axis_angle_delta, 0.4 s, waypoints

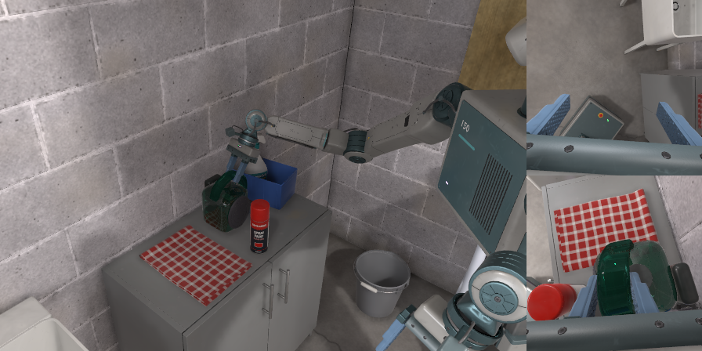R 644 -534 260, 40 30 -86, 60 -80 0, 37. L 414 383 488, 31 -5 -95, 54 -81 22, 110. Camera 689 735 1074, -10 -84 -54, -99 10 3

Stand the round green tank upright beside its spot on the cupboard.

right position: 7.7 14.3 0.2; rotation: -0.01 -0.03 -1.00 10.1; gripper: 2.8
left position: 0.0 0.1 0.0; rotation: -0.38 -0.92 0.06 0.1
